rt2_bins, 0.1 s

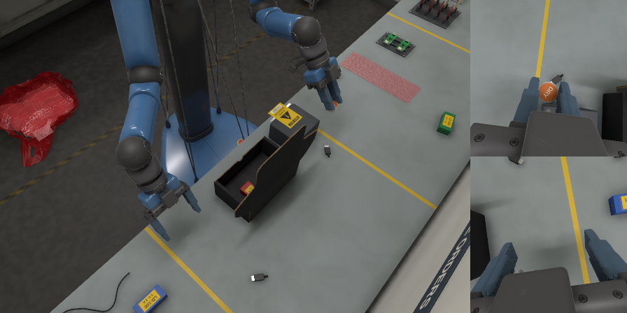R 556 -391 919, 52 11 -85, 21 -98 0, 94. L 514 157 972, 61 11 -78, 18 -98 0, 27. Base. Camera 929 -479 1774, -45 31 -84, 57 82 0

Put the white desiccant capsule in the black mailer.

0 128 128 128 128 128 128 0 128 128 128 128 128 128 199 124 110 130
